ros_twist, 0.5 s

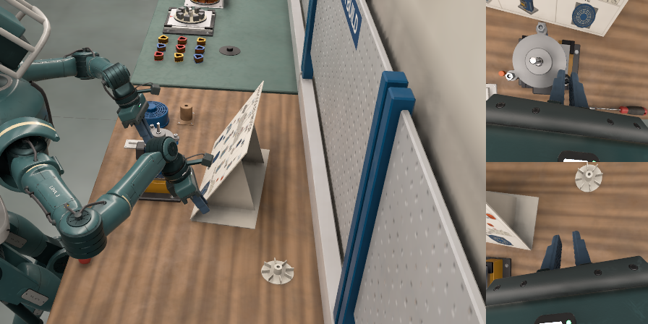R 427 -403 184, 47 -15 -87, -29 -96 0, 20. L 419 -64 193, 32 -25 -91, -62 -78 0, 9. Base. Camera -164 -1517 1211, 44 69 -57, 86 -50 6

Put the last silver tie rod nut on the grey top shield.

right_twist: {linear: {x: 0.000, y: 0.000, z: 0.000}, angular: {x: 0.00, y: 0.00, z: 0.00}}
right_gripper: {position: 0.020}
left_twist: {linear: {x: 0.000, y: 0.000, z: 0.003}, angular: {x: 0.00, y: 0.00, z: 0.00}}
left_gripper: {position: 0.024}
cmd_vel: {linear: {x: 0.000, y: 0.000}, angular: {z: 0.000}}
